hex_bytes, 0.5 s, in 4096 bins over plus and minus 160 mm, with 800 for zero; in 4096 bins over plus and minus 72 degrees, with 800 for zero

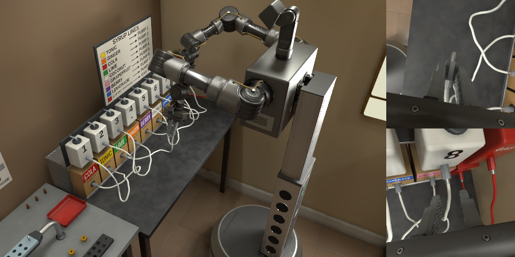R -36 1010 1792, -15 85 51, 43 -40 81, 29. L -92 1082 1335, -20 92 -33, -85 0 52, 17. Camera 1295, 1 62 78, 100 -1 0

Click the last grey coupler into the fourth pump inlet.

75982A6B1800800800BD38D7AB07905F68A5C0AFFF
